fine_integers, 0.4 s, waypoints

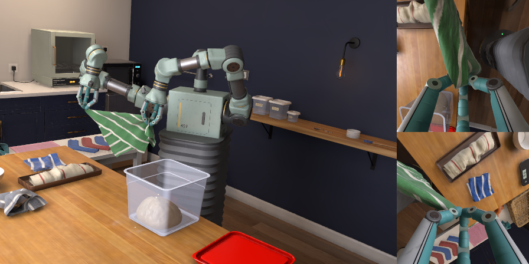R 340 -451 1184, 15 -14 -98, 0 -99 15, 0, tips 0 -9 146, 4 1 143, -6 6 145. L 370 -119 1165, 9 -20 -98, -99 -11 -7, 3, tips 0 11 145, 8 -4 144, -8 -3 144. Base. Camera 1930 513 1579, -94 -25 -25, -28 96 9
33999,-45093,118446,29877,222,2233,0,0,-886,14558,353,112,14285,-600,599,14488,36997,-11877,116486,22566,-20337,3001,256,0,1060,14498,782,-366,14424,-786,-350,14438,0,0,0

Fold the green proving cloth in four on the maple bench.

35343,-42204,114149,30076,64,2365,0,0,20,14056,-372,-156,13887,332,-198,13848,38488,-8886,112364,23086,-20241,2635,0,0,270,14094,-140,106,13867,97,20,13863,-10,7,0
